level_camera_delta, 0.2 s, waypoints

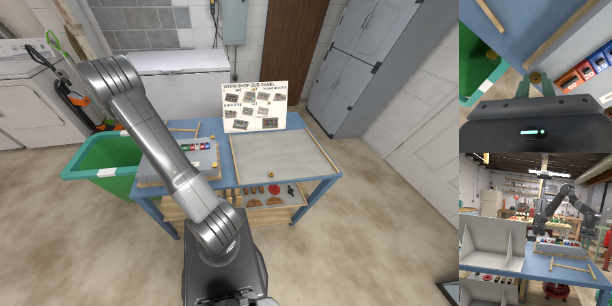R -444 572 608, 0 100 0, 86 0 -51, 23. Camera 667, 0 74 67, 100 0 0

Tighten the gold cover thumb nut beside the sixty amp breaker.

R500500500500504500491
